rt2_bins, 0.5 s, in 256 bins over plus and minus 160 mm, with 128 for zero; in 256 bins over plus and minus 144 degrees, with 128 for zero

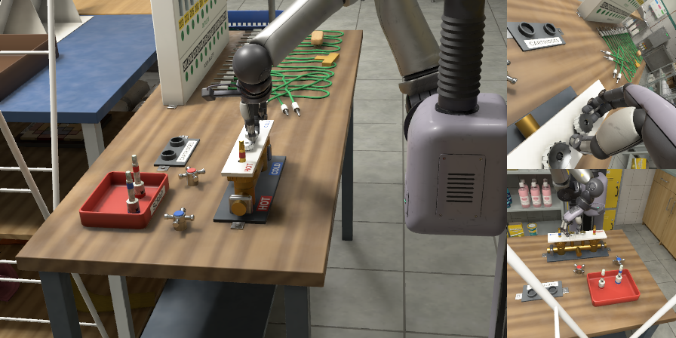R 422 -170 911, 0 0 -100, 15 -99 0, 29, tips 12 18 104, 20 61 105, 4 58 105, -8 35 49. Base. Camera 169 1147 1495, 17 -88 -44, -99 -16 -6

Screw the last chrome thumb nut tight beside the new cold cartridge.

0 128 128 127 128 128 184 156 128 128 128 128 128 128 128 128 128 128 127 131 128 128 128
